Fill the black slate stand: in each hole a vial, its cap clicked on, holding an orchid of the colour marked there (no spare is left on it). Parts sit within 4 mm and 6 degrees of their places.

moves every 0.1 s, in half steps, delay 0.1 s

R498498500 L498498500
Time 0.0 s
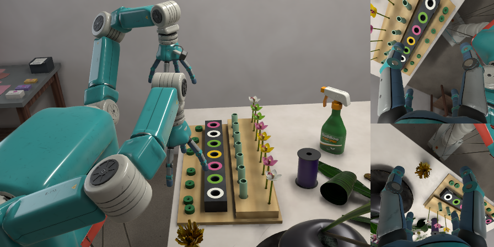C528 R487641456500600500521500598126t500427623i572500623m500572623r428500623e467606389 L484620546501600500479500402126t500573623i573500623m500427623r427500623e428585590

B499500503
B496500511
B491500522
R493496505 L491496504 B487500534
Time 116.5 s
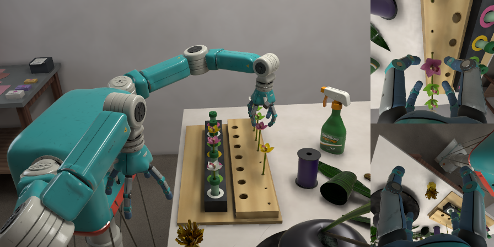C528 R466640429500600500519500598126t500427623i572500623m500572623r428500623e435610367 L559673567495600506427501432064t500539623i539500623m500461623r461500623e503625607

L498504500t500495500i496500500m500504500r504500500
L498540502i495500500m500505500r505500500
L495572505t500495500r505500500
L495564505t500494500i495500500m500505500r505500500
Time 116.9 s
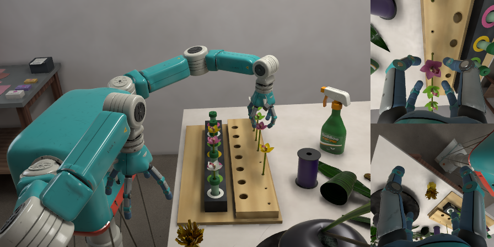C528 R466640429500600500519500598126t500427623i572500623m500572623r428500623e435610367 L559677567496600506427501432058t500535623i536500623m500464623r463500623e503627608

L497538503t500494500i495500500m500505500r505500500
L498516502t500494500i495500500r505500500
L496504499t500494500i495500500m500505500r505500500
Lt500494500i495500500m500504500r505500500
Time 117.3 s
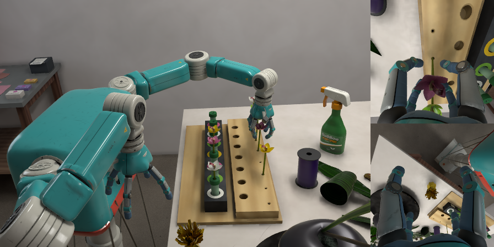C528 R466640429500600500519500598126t500427623i572500623m500572623r428500623e435610367 L559687567496600506427501432046t500529623i531500623m500469623r469500623e503632609

Lt500494500i495500500m500504500r505500500
Lt500494500i495500500m500504500r505500500
Lt500494500i495500500m500504500r505500500
Lt500494500i495500500m500504500r505500500
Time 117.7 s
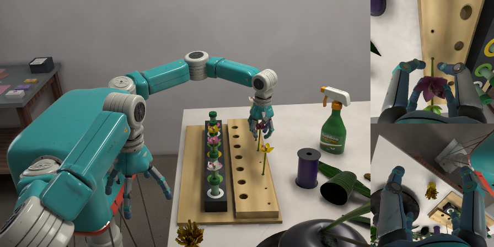C528 R466640429500600500519500598126t500427623i572500623m500572623r428500623e435610367 L559688567496600506427501432034t500521623i525500623m500473623r475500623e503632609

Lt500494500i495500500m500504500r505500500
Lt500494500i495500500m500504500r505500500
Lt500494500i495500500m500505500r505500500
Lt500494500i495500500m500505500r505500500
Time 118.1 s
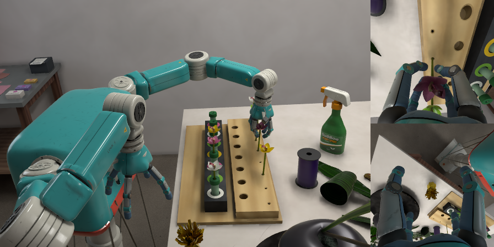C528 R466640429500600500519500598126t500427623i572500623m500572623r428500623e435610367 L558687567496600506427501432023t500514624i520500623m500478623r480500623e503632609

Lt500494500i495500500m500505500r506500500
Lt500494500i495500500m500505500r506500500
Lt500494500i495500500m500505500r506500500
Li495500500m500505500r506500500
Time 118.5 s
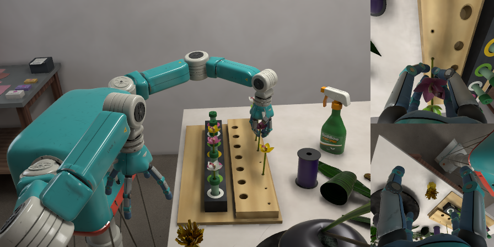C528 R466640429500600500519500598126t500427623i572500623m500572623r428500623e435610367 L558687567496600506427501432010t500507624i514500623m500483623r486500624e503632609

Lt500498499i495500500m500505500r506500499
Li494500500m500505500r501500499
L500492500i494500499m500505500
L500466498i493500499m500500499
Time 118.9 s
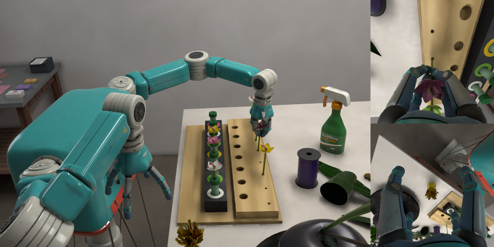C528 R466640429500600500519500598126t500427623i572500623m500572623r428500623e435610367 L558687567496600506427501432003t500504624i510500624m500488624r490500624e503632609

L498436498t500496498i494500496m500505497r507500497
L485416511t500492495i488500493m500510494r513500494
L469406526t500488493i483500489m500516492r517500491
L451418544i484500490m500516491
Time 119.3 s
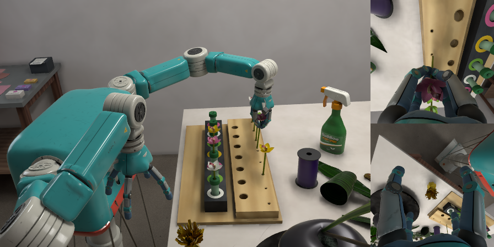C528 R466640429500600500519500598126t500427623i572500623m500572623r428500623e435610367 L558676568496600506427501432001t500504623i508500624m500489623r491500623e502627610

L437432560498500500500t500492495i489500493m500512494r509500495
L431446570i488500493
L429458576498500498500m500513493
L432472581498500498500t500491495i487500492m500514492r510500495
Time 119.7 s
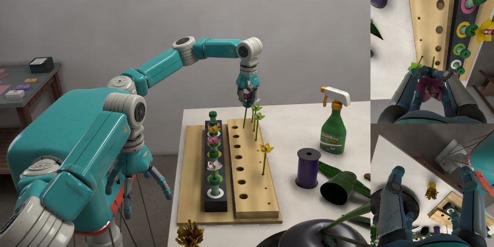C528 R466640429500600500519500598126t500427623i572500623m500572623r428500623e435610367 L546661580497600505427501432001t500504623i508500623m500489623r493500622e491620623

L433482585496500499500t500492496i489500494m500512494r508500496
L435492586496500499500
L437496588
L439496589498500498500
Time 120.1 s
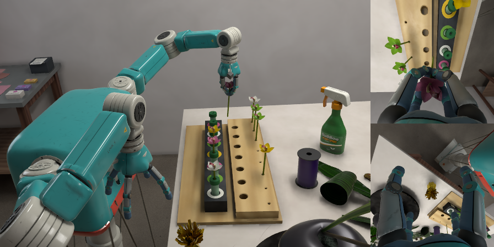C528 R466640429500600500519500598126t500427623i572500623m500572623r428500623e435610367 L531657598498600502427500432001t500504623i508500623m500490623r493500623e472617637

L442498583
L452506565497500497500m501512493
L467512544m501512493
L484508523m501512494r508499496
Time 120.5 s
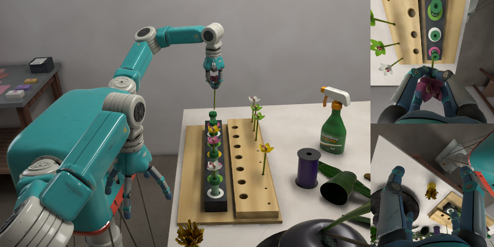C528 R466640429500600500519500598126t500427623i572500623m500572623r428500623e435610367 L519657616500600501427501432001t500504623i508500623m500490623r493500623e452614644

Lm501511494r508499496
L500498500m501511494r508499496
Lm501512493r508499495
Lm501512493r508499495
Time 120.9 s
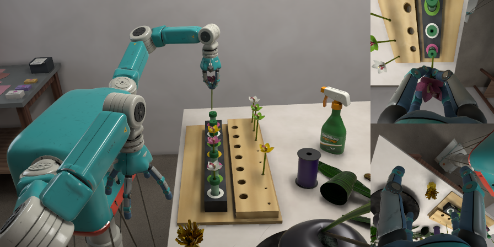C528 R466640429500600500519500598126t500427623i572500623m500572623r428500623e435610367 L517659619500600500427500432001t500504623i508500623m500490623r492500623e449614644

L498502500497496497500m501512494r508499496
L498506500495492495500m501511494r508499496
L496506499495492493500m501511494r508499496
L496508499495492493500m501512494r508499496
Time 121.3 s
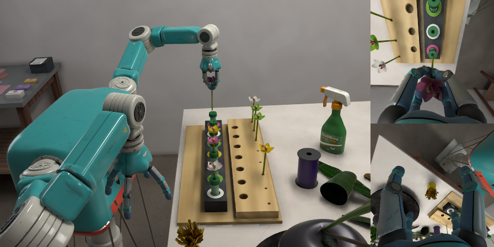C528 R466640429500600500519500598126t500427623i572500623m500572623r428500623e435610367 L517660619502600498429500430000t500504623i508500623m500490623r492500623e448613645

L496514499m501512494r508499496
L498524500m501512494r508499496
L500544500m501512493r508499495
L500566502m502512493r508498495
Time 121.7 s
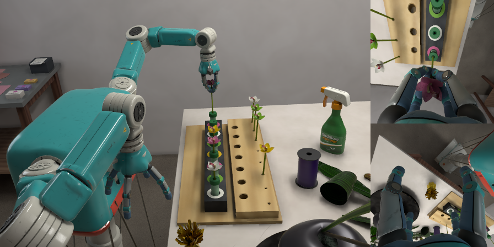C528 R466640429500600500519500598126t500427623i572500623m500572623r428500623e435610367 L517663618505600497431501427000t500504623i508500623m500490623r492500623e445613645

L498578502t500491494i487500492m502513492r509498495
L498580502t500490494i486500492m502514492r510498495
L498570500t500489494i484500491m502516491r512498494
L498556500m502515491r512498494
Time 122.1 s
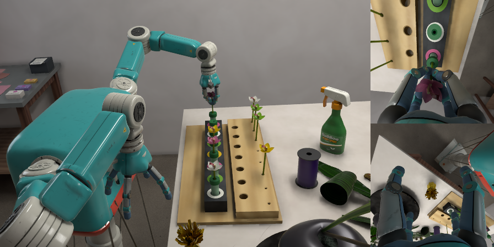C528 R466640429500600500519500598126t500427623i572500623m500572623r428500623e435610367 L517679619505600497431501428000t500503623i508500623m500490623r493500622e446614645

L500532500500498500500m502515491r511498494
L500512500t500489493i485500490m502515491r511498494
Lm502515491r510498494
Lm502515491r510498494
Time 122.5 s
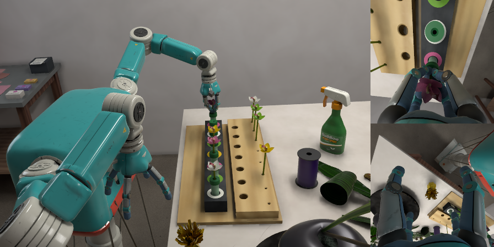C528 R466640429500600500519500598126t500427623i572500623m500572623r428500623e435610367 L517685618506600497432502427000t500504624i508500623m500490622r494500622e447615645

L500506502t500492495i488500493m502512494r507498496
L500502502t500497498i496500498m501504498r502499499
L498500502t500501500i501500500m500499500r499500500
L500498500t500502500i502500500m500498500r498500500
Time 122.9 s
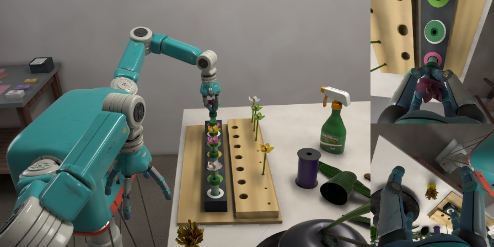C528 R466640429500600500519500598126t500427623i572500623m500572623r428500623e435610367 L517685618506600497432501427001t500504623i509500623m500490622r494500622e447615645

L500498500t500503500i503500500m500497500r497500500
L500496500t500504500i505500500m500496500r496500500
L498492500t500514500i511500500m500488500r487500501
L498490500t500519500i518500500m500480501r479500502
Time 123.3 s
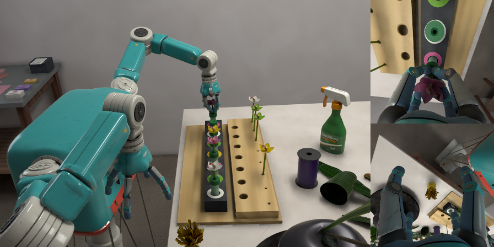C528 R466640429500600500519500598126t500427623i572500623m500572623r428500623e435610367 L517685618505600496432501427009t500508623i512500623m500486622r490500622e447615645

L498488502t500526500i524500500m500474501r473500501
L500486502t500521499i521500500m500479500r478500500
L500482500m500489500r487500500
L498468500t500506500m500498500
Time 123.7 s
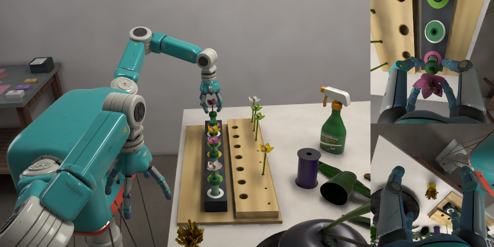C528 R466640429500600500519500598126t500427623i572500623m500572623r428500623e435610367 L517683618505600496432501427061t500535623i535500623m500461623r464500623e447614645

L502452500m500501500
L518436502500502500500
L538430505502502502500
L572454510503502505500
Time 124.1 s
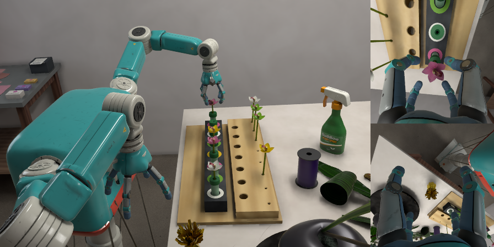C528 R466640429500600500519500598126t500427623i572500623m500572623r428500623e435610367 L519672619505600497431501427065t500539623i539500623m500461623r461500623e447614645

L600482512505504505500e599524479
L612496513507504506500e612524466
L612498513507504506500e611522453
L608502514507504506500
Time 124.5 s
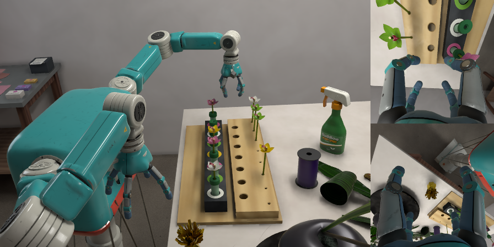C528 R466640429500600500519500598126t500427623i572500623m500572623r428500623e435610367 L541668622500600500429501429065t500539623i539500623m500461623r461500623e467618640

L601502515507504504500
L573518511507504504500
L542532505507504506500
L518522504
